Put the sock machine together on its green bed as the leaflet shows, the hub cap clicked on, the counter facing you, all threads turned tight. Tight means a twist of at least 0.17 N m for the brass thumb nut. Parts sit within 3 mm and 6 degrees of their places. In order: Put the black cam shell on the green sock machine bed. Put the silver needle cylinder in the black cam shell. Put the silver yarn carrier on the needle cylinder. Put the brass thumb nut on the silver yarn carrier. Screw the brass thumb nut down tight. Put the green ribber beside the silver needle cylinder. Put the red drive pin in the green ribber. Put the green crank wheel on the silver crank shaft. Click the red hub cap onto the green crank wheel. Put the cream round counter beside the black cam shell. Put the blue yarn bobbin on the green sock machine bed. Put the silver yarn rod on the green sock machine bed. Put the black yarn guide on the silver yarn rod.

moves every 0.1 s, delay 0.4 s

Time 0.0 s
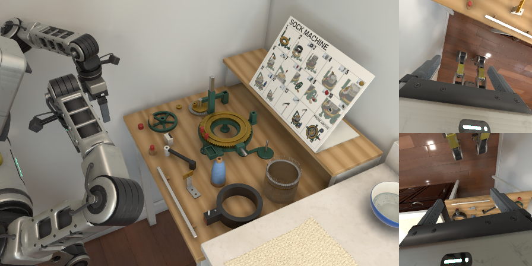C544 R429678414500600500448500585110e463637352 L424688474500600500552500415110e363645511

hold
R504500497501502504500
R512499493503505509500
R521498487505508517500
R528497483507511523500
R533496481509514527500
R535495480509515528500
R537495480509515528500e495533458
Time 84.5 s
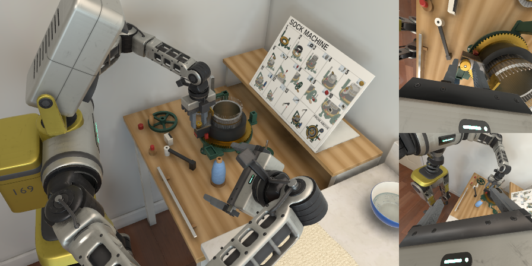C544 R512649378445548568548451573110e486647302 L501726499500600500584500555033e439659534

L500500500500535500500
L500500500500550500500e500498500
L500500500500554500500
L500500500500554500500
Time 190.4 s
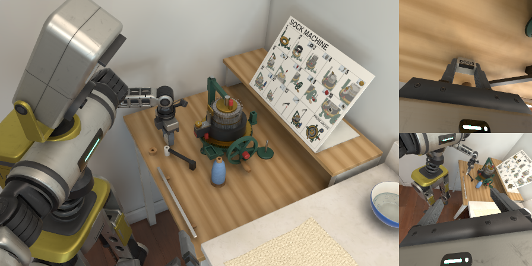C544 R482649331488548587578451538110e421647279 L471761514500600500548500412039e400702506

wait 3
L501489498500501500500
L503479495499504500500
L510474483496513501500
L517474471493522501500
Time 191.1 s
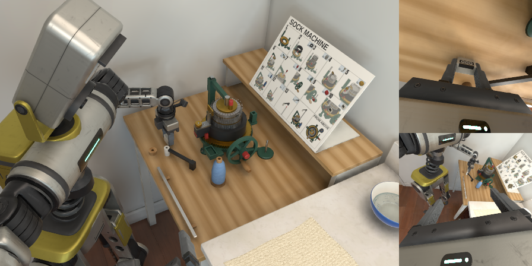C544 R482649332488548587578451538110e421647279 L471761514500600500548500412039e400702506

L522473463491529501500
L524472459490532502500
L523473460490532501500
L520476463490532500500e542482527
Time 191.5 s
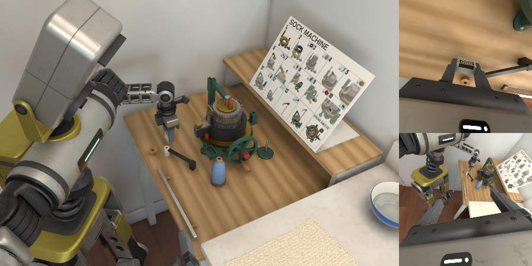C544 R482649332488548587578451538110e421647279 L473754510499600498540498408039e401700509

L518479465489533499500e541478525
L517481468488532499500
L515484471487532498500
L513486473488532497500
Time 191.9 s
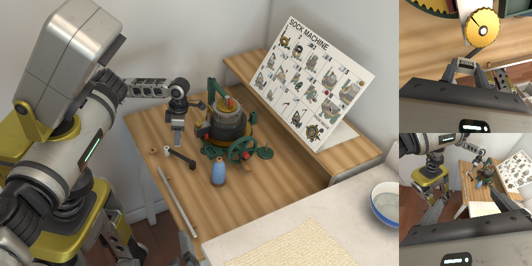C544 R482649332488548587578451538110e421647279 L483742493493599486495486401039e417698518

L512487477488531496500
L511488480489531495500
L510490483490532493500
L509491487491532492500
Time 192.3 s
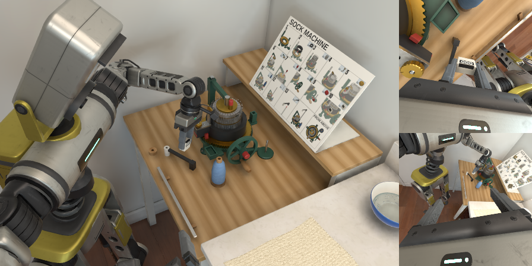C544 R482649332488548587578451538110e421647279 L489734479485596475448471420039e435691526

L508492491492532492500
L508492494494532491500
L509494497496532490500
L509495500497532489500
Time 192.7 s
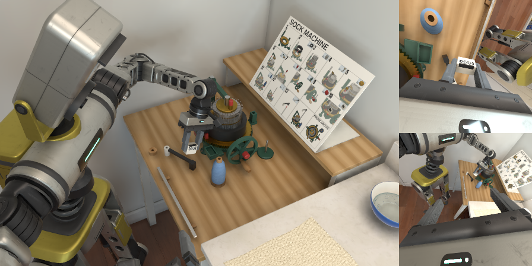C544 R482649332488548587578451538110e421647279 L494728470477592469416466459039e448685528

L510497505499532489500
L511500508501532488500
L513504512502531488500
L514507515504531488500
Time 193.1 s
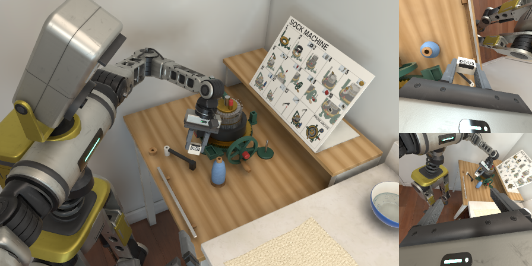C544 R482649332488548587578451538110e421647279 L497725467475593473403476508039e456680528

L516512520505531487500
L517516522505531487500
L515517521505527488500
L512517518504521490500
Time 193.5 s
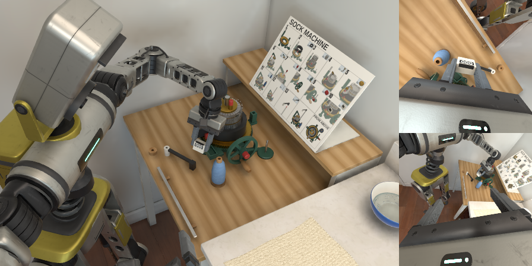C544 R482649331488548587578451538110e421647279 L502725470481597484415492553039e460678528

L508516511502513494500e495501501
L503515504501505498500e497509499
L501510501
hold
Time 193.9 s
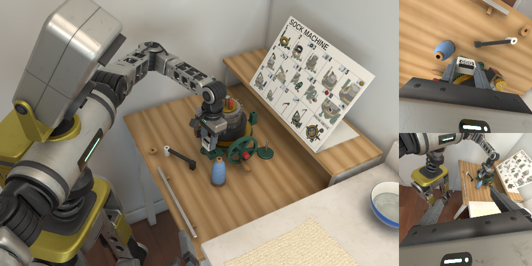C544 R482649332488548587578451538110e421647279 L510732479495600497446500584039e459674529

L500500499500500500500
hold
hold
hold
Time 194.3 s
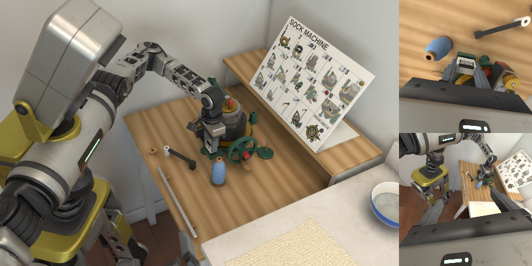C544 R482649332488548587578451538110e421647279 L512738482500600499457501590039e458675529

hold
L500503500
L500506500
L500506500
L501505500
hold
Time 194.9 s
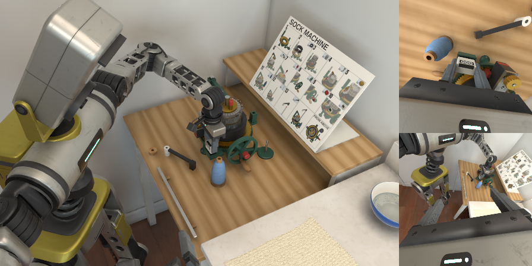C544 R482649332488548587578451538110e421647279 L512738481500600499457501590039e458675529

L500502499
hold
hold
L500503499
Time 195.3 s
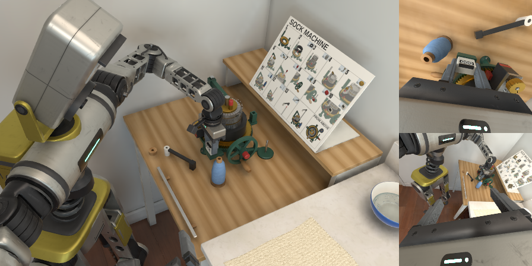C544 R482649332488548587578451538110e421647279 L512740482500600500457500590039e458677529

L500505499
L500504500
hold
hold
